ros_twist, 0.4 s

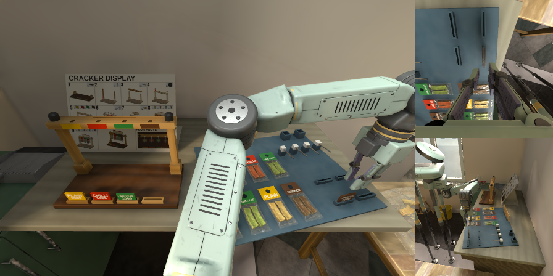R 405 -521 120, 0 1 -100, -99 14 1, 19. Base. Head -20 36. Camera 238 -30 494, 76 -28 -59, -34 -94 0

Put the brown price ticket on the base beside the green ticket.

twist: {linear: {x: -0.011, y: -0.024, z: -0.086}, angular: {x: 0.00, y: 0.00, z: 0.00}}
gripper: {position: 0.019}
cmd_vel: {linear: {x: 0.000, y: 0.000}, angular: {z: 0.000}}
head: {pan: 0.00, tilt: 0.00}
